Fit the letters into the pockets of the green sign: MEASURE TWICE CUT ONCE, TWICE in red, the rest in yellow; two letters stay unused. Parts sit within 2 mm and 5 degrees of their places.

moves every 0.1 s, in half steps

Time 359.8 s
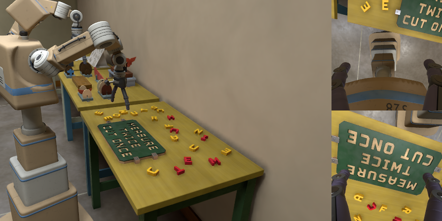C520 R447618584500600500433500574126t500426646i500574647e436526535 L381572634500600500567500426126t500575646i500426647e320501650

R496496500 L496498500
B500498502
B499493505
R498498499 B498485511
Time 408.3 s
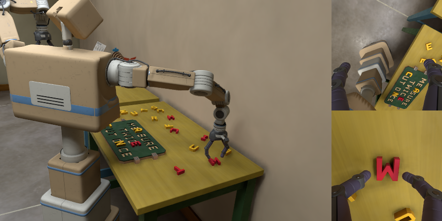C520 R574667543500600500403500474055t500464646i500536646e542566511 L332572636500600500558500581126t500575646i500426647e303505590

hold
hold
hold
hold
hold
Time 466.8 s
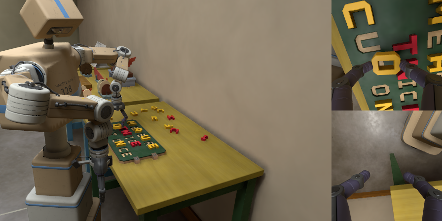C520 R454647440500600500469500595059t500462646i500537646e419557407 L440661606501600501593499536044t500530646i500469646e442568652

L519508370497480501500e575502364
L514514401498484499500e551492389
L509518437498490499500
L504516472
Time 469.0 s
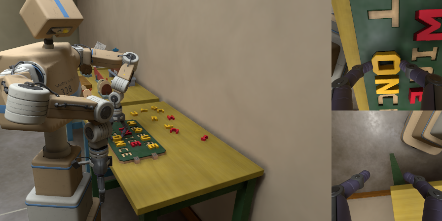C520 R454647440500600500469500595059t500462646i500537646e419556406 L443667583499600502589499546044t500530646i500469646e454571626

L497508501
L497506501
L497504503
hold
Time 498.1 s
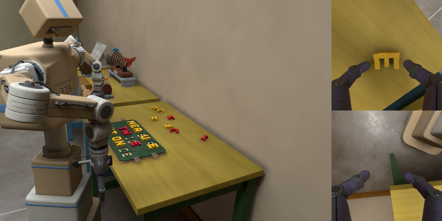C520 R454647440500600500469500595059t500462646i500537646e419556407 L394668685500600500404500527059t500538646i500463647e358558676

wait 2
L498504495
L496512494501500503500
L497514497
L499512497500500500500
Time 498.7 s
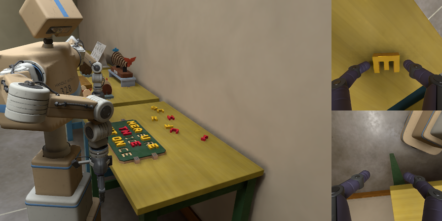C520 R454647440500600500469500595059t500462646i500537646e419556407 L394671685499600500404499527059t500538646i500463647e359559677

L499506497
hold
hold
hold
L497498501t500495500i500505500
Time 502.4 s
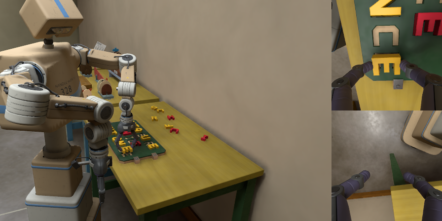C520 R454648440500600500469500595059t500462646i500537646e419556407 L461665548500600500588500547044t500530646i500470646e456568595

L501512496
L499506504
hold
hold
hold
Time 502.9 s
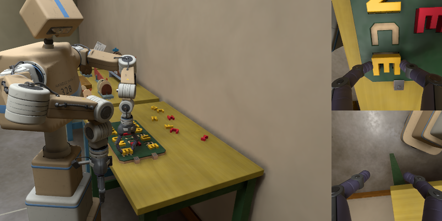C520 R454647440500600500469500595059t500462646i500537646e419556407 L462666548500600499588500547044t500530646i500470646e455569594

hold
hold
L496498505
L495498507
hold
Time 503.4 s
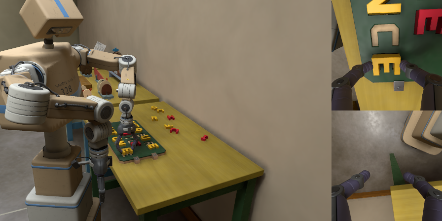C520 R454647440500600500469500595059t500462646i500537646e419556407 L461666549500600499588500547044t500530646i500470646e455569595

hold
hold
L497498501502500501500
L498498499504500500500
L499502497504500500500
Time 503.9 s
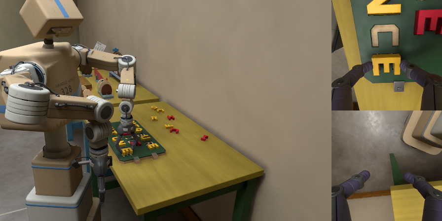C520 R454647440500600500469500595059t500462646i500537646e419556406 L461666548500600501588499547044t500530646i500470646e455569594

L499506497
L497508501
L497508503
L499506504
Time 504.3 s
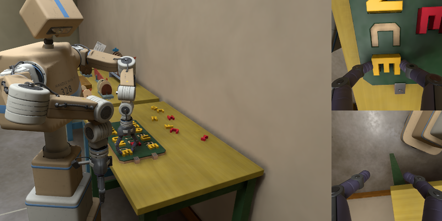C520 R454647440500600500469500595059t500462646i500537646e419556407 L461668548500600502588499547044t500530646i500470646e455570592

hold
hold
hold
L497498501t500491498i500513497
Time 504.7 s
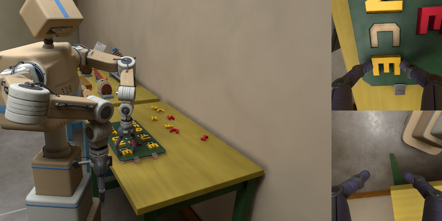C520 R454647440500600500469500595059t500462646i500537646e419556407 L462669548500600502588499547044t500530646i500470646e455571592

L497500501t500499500i500502500
L497498501t500502500i500498500
L497496503t500504500i500496500
L497484503t500506500i500494500
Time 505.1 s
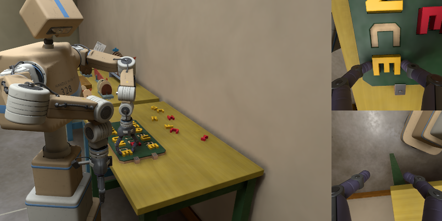C520 R454647440500600500469500595059t500462646i500537646e419556407 L461669548500600502588499547050t500534646i500467646e455571592

L499470502i500494500
L499456502i500497500
L497448503
L497452503
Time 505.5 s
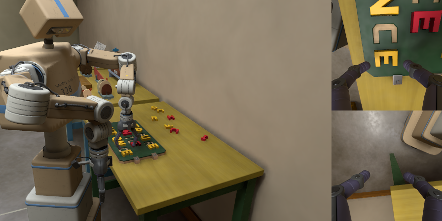C520 R454647440500600500469500595059t500462646i500537646e419556407 L462660548500600502588499547058t500537646i500463646e455566594

L497464501
L497478501e499482497
Le500488494
hold
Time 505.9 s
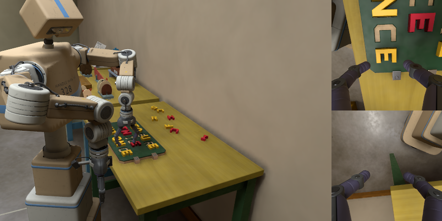C520 R454648440500600500469500595059t500462646i500537646e419556407 L461656548500600502588499547058t500538646i500463646e456562594

hold
B500500499
B499504492
B497511479
B494519464
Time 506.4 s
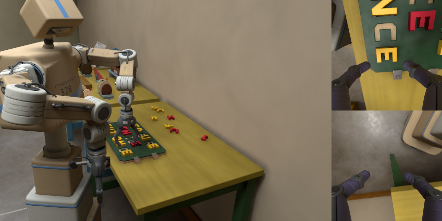C520 R451648439500600500472500596059t500462646i500537646e415556407 L461656547500600502590499544058t500538646i500463646e457562594

B493526451
B491533439
B491537431
B490539426
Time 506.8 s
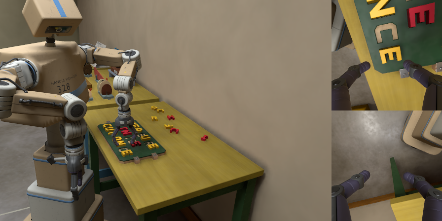C520 R431647442500600500488500599059t500462646i500537646e390556416 L459656547501600502596499529058t500538646i500463646e462562593

B490541423
B490539428
B491536433
B492532440
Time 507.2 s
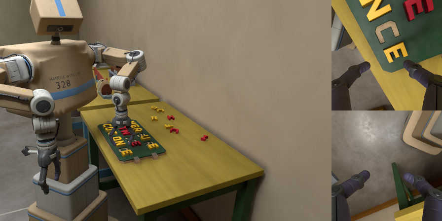C520 R406647449500600500510500600059t500462646i500537646e361556432 L456656546501600502600499508058t500538646i500463646e469562590

B493526451
B495519464
B497510479
hold
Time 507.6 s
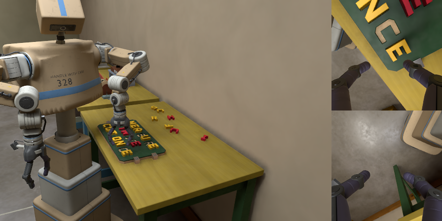C520 R394647455500600500521500598059t500462646i500537646e347556443 L454656545501600501600499497058t500538646i500463646e472562587

hold
hold
hold
hold
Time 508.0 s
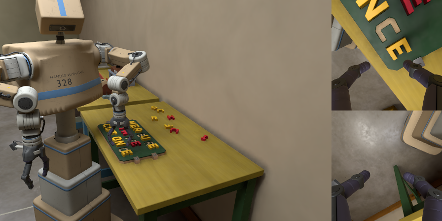C520 R394648454500600500521500598059t500462646i500537646e347556443 L454656545501600502600499497058t500538646i500463646e472562588

L508498514
L518498526500502500500
L543500555500506500500
L567502581500508500500
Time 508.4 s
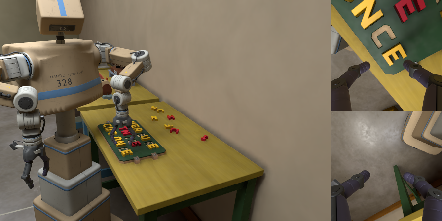C520 R394648454500600500521500598059t500462646i500537646e347556443 L458657550501600501600499495058t500538646i500463646e476561593

L583504602499510502500
L590504611499512502500
L591504614500512500500e543486613
L592502612500512500500e529486609
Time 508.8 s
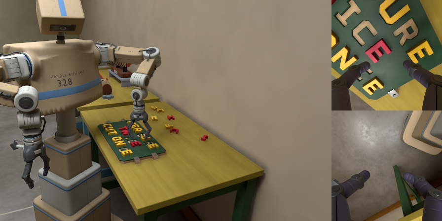C520 R394647455500600500521500598059t500462646i500537646e347556443 L477658572501600501599500487058t500538646i500463646e487559616

L589502609500510500500e521490608
L592504612500510500500e510492602
L595504611500512500500
L592504612500512500500
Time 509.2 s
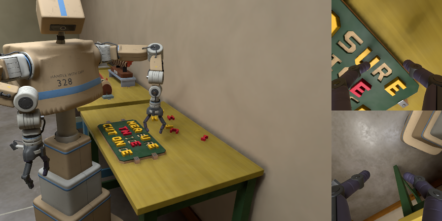C520 R394648455500600500521500598059t500462646i500537646e347556443 L497659595500600500598500479058t500538646i500463646e490558638

L590502611500512500500e493514581
L591504610501512498500
L586510606501510498500e493524547
L583516598499510497500e496520526
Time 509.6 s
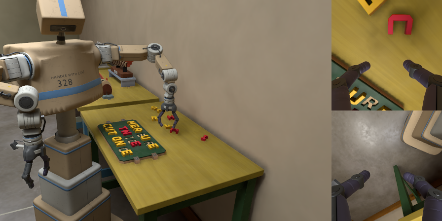C520 R394647455500600500521500598059t500462646i500537646e347557443 L516661617500600500596500471058t500538646i500463646e488560653

L564524580500508500500e495528507
L542528552501506498500e502534494
L519526524501504498500
L502516505
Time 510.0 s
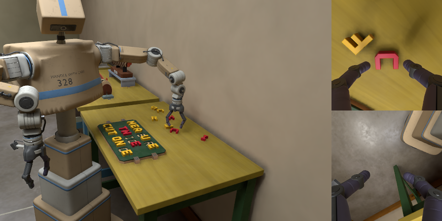C520 R394647455500600500521500598059t500462646i500537646e347556443 L526667630499600499595500467058t500538646i500463646e487566655

L496506499
hold
L498498499
hold
hold
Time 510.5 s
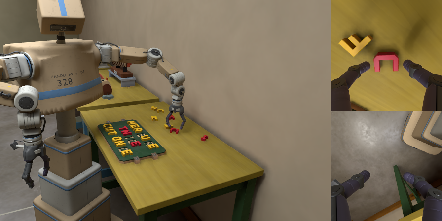C520 R394647455500600500521500598059t500462646i500537646e347556443 L526668630500600500594500467058t500538646i500463646e487567654

L497500497
L496506494
L493510495
L494514498
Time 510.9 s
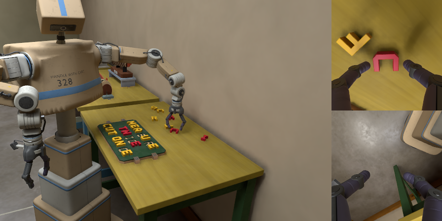C520 R394647455500600500521500598059t500462646i500537646e347556443 L526669629500600500594500467058t500538646i500463646e487568653

R497498501 L496512499
L497508501
L497502501501500498500
hold
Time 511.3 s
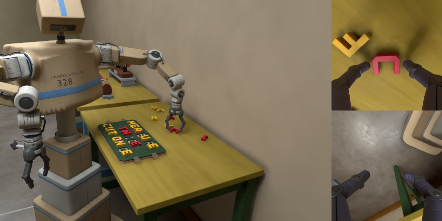C520 R394647455500600500521500598059t500462646i500537646e347556443 L526672628500600500594500467058t500538646i500463646e488569653

hold
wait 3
L496498499
hold
hold
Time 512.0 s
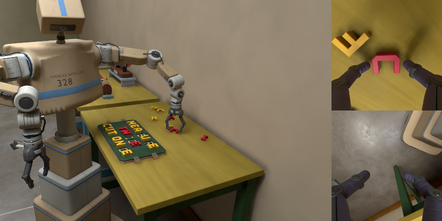C520 R394647455500600500521500598059t500462646i500537646e347556443 L525672628501600500594499467058t500538646i500463646e488569653

hold
Lt500495500i500505500
L497498503499500502500
Lt500495500i500505500
Lt500495500i500505500
Lt500495500i500505500
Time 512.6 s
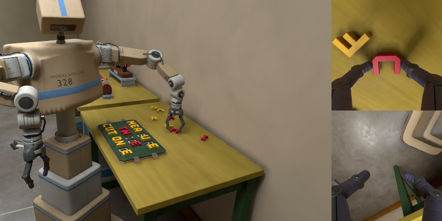C520 R394647455500600500521500598059t500462646i500537646e347556443 L525672628500600500594500467047t500532646i500468647e488569653

L497496501t500499500i500501500
L497486501t500495498i500509498
L497474501t500489497i500517496
L491460496500498500500t500486496i500521494
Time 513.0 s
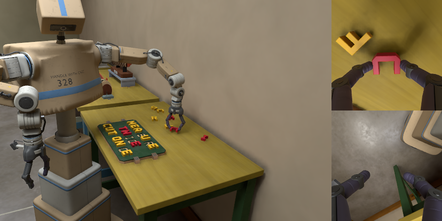C520 R394647455500600500521500598059t500462646i500537646e347556443 L525669628500600500594500467045t500530646i500469646e487568653

L479452488500492500500
L451456466500482500500t500486497i500520495
L422466447500472500500
L404480431500464500500
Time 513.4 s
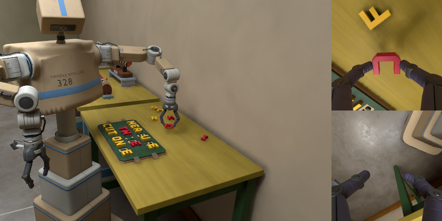C520 R394647455500600500521500598059t500462646i500537646e347556443 L514661620501600500598499482044t500530646i500469646e486564658

L392490423499458502500
L389498421499456502500e511508461
L387498421499456502500e514510441
L389498421499458502500e514514430
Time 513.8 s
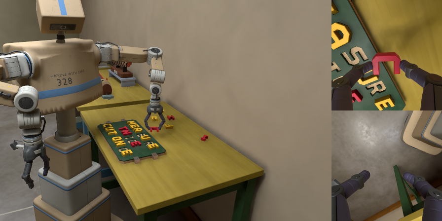C520 R394647455500600500521500598059t500462646i500537646e347556443 L491661603501600500599499513044t500530646i500469646e488565652

L385500420499456502500e512518417
L390504424499456502500e507514398
L399508429499460502500e500508393
L422514447499470502500e495510412
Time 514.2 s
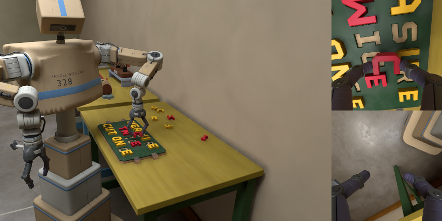C520 R394647454500600500521500598059t500462646i500537646e347556443 L469662587501600500592499540044t500530646i500469646e490568632

L448518467499480502500
L475518486499488502500
L493512497
L499506502
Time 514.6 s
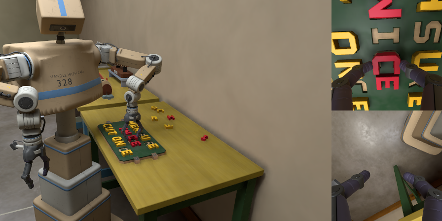C520 R394647455500600500521500598059t500462646i500537646e347556443 L464666584500600500588500547044t500530646i500469646e488571624

hold
hold
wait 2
L500498504
hold
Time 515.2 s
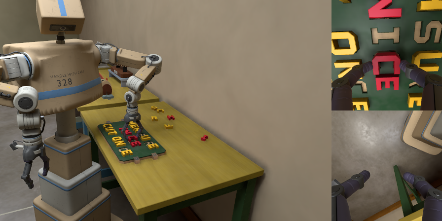C520 R394648454500600500521500598059t500462646i500537646e347556443 L464666584500600500588500547044t500530646i500469646e488571624

L500498504
hold
hold
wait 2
L499500502502500501500
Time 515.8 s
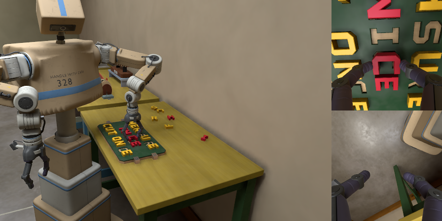C520 R394648454500600500521500598059t500462646i500537646e347556443 L465666584500600500588500547044t500530646i500469646e488571625

L498504499504500501500
L497508501
L499508502
L501508503
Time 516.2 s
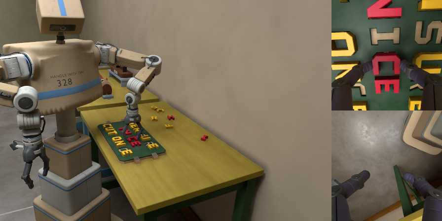C520 R394648454500600500521500598059t500462646i500537646e347556443 L465668584499600502588500547044t500530646i500469646e488572623

L499506504
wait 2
L499498502
hold
Lt500493499i500511498
L499500502t500499500i500501500
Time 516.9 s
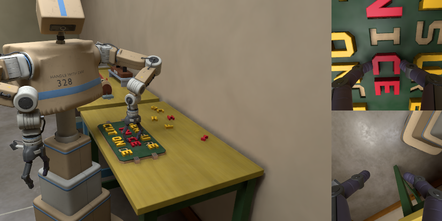C520 R394648454500600500521500598059t500462646i500537646e347556443 L465669584499600502588500547044t500530646i500469646e488573623

Lt500502500i500498500
L499498504t500504500i500496500
L499494504t500507500i500494500
L499486504i500493500
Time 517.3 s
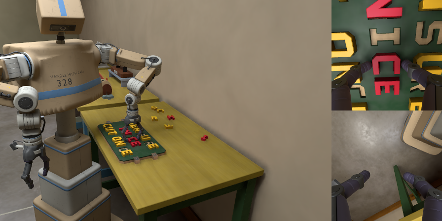C520 R394648454500600500521500598059t500462646i500537646e347556443 L464668584499600502588500547055t500536646i500464646e488573623

L502476507500504500500i500497500
L503468514500508500500t500501500
L510468540500522500500
L519472578500546500500
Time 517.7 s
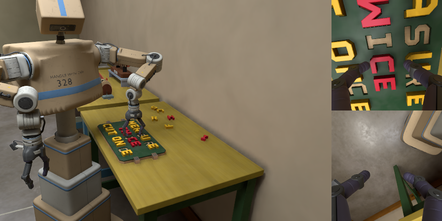C520 R394648454500600500521500598059t500462646i500537646e347556443 L466663590500600502593500536059t500538646i500462646e489569627

L529480609499566502500
L533490628499576502500
L534498635499580502500e474486653
L534498635498582499500e453484651
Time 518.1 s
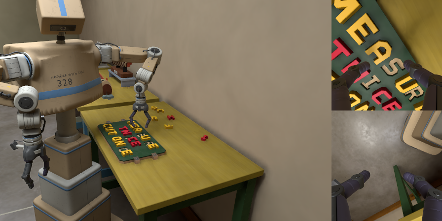C520 R394648455500600500521500598059t500462646i500537646e347557443 L473661616499600501598501482059t500538646i500462646e487565656

L535498638500584500500
L535498638500584500500
L537500638500584500500
L536498636500582500500
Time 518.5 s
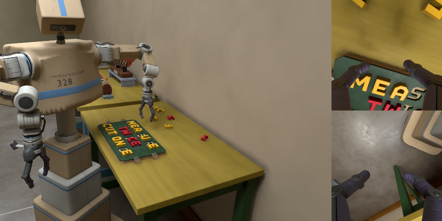C520 R394647455500600500521500598059t500462646i500537646e347557443 L481661644499600500571500430059t500538646i500462646e470564686

L535500633501582498500
L533508628501582498500
L526518606501568498500
L519524578501550498500
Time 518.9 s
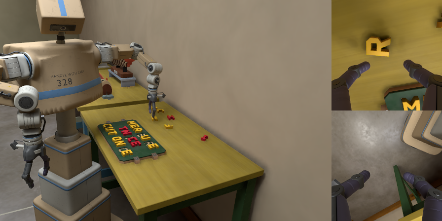C520 R394647455500600500521500598059t500462646i500537646e347557443 L488664669499600499527499404059t500538646i500462646e454566699

L511524545501530498500
L504518519
L499510504
L498504499
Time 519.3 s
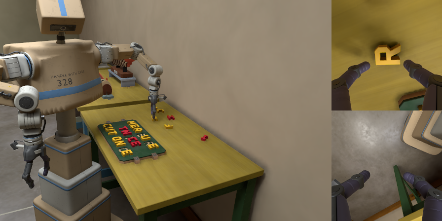C520 R394647455500600500521500598059t500462646i500537646e347557443 L489668673499600499518499402059t500538646i500462646e454566699

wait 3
L498496499
hold
L497496497
L498496495
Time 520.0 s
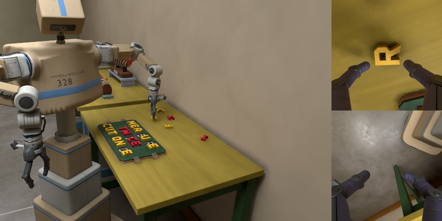C520 R394647455500600500521500598059t500462646i500537646e347557443 L489668673500600499518499402059t500538646i500462646e454566699

L497496497
hold
hold
L496506500
L494514500502502501500
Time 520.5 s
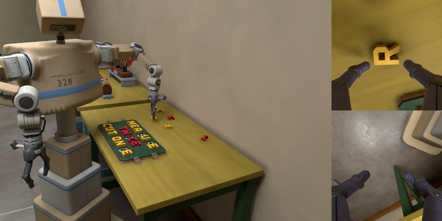C520 R394647455500600500521500598059t500462646i500537646e347557443 L489669672500600499518500402059t500538646i500462646e454566699

L494516500
L496512500
hold
L498500499
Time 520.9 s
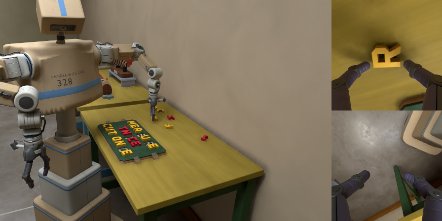C520 R394647455500600500521500598059t500462646i500537646e347557443 L488672672499600500517500401059t500538646i500462646e456566697

hold
hold
L498498499499500497500t500495500i500505500
L500500500499498497500
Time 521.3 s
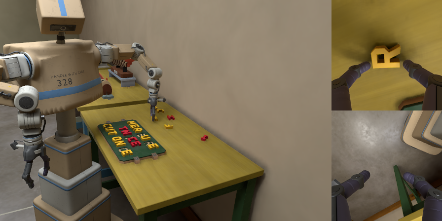C520 R394647455500600500521500598059t500462646i500537646e347557443 L489672672500600500517500401055t500536646i500464646e456566697

Lt500495500i500505500
Lt500495500i500505500
Lt500495500i500505500
L497494501t500498500i500501500
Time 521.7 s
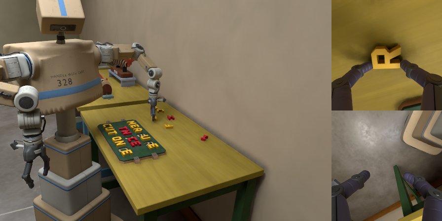C520 R394647455500600500521500598059t500462646i500537646e347557443 L489672672500600500518500402047t500531647i500468647e456566697

L497486501t500495499i500507499
L496474499t500490497i500515496
L498460489500504500500t500486496i500521494
L498452476500510500500
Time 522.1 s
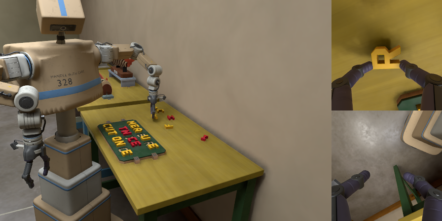C520 R394647455500600500521500598059t500462646i500537646e347557443 L489666671500600500516500401044t500530646i500469646e454566699

L498458444500524500500t500486496i500521494
L496468409500536500500i500521495
L496480381500546500500
L496490370500552500500
